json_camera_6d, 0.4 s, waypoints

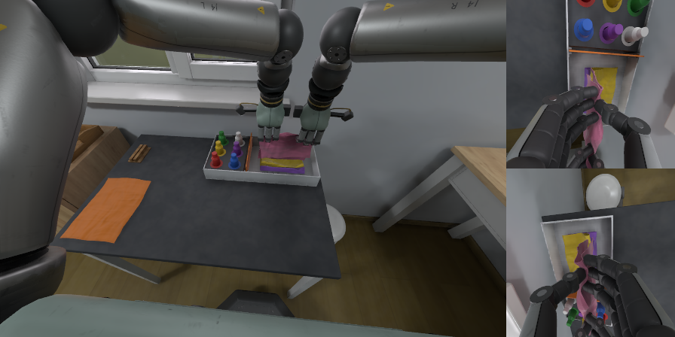R 172 -95 575, 3 49 87, -9 87 -49, 0, tips 0 -15 143, 23 -1 143, 0 2 147, -23 -8 143. L 50 -105 583, 2 50 87, 9 -87 49, 0, tips 0 14 143, 23 1 142, 0 -2 147, -23 7 143. Base. Head 5 48. Camera 570, 0 -67 -75
{"right": {"position": [0.172, -0.095, 0.575], "rotation": [0.995, 0.068, -0.070, -0.093, 0.867, -0.489], "gripper": 0.000, "thumb": [0.000, -0.015, 0.143], "index": [0.023, -0.001, 0.143], "middle": [0.000, 0.002, 0.147], "ring": [-0.023, -0.008, 0.143]}, "left": {"position": [0.050, -0.105, 0.583], "rotation": [-0.995, -0.073, 0.063, 0.095, -0.865, 0.492], "gripper": 0.000, "thumb": [0.000, 0.014, 0.143], "index": [0.023, 0.001, 0.142], "middle": [0.000, -0.002, 0.147], "ring": [-0.023, 0.007, 0.143]}, "base": [0.000, 0.000, 0.000], "head": [0.086, 0.838]}

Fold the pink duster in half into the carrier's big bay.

{"right": {"position": [0.177, -0.123, 0.610], "rotation": [0.995, 0.075, -0.066, -0.097, 0.888, -0.450], "gripper": 0.000, "thumb": [0.000, -0.002, 0.137], "index": [0.023, -0.001, 0.143], "middle": [0.000, -0.011, 0.141], "ring": [-0.023, -0.010, 0.142]}, "left": {"position": [0.055, -0.134, 0.619], "rotation": [-0.995, -0.073, 0.064, 0.095, -0.887, 0.452], "gripper": 0.000, "thumb": [0.000, 0.001, 0.137], "index": [0.023, 0.001, 0.142], "middle": [0.000, 0.011, 0.141], "ring": [-0.023, 0.009, 0.142]}, "base": [0.000, 0.000, 0.000], "head": [0.085, 0.838]}
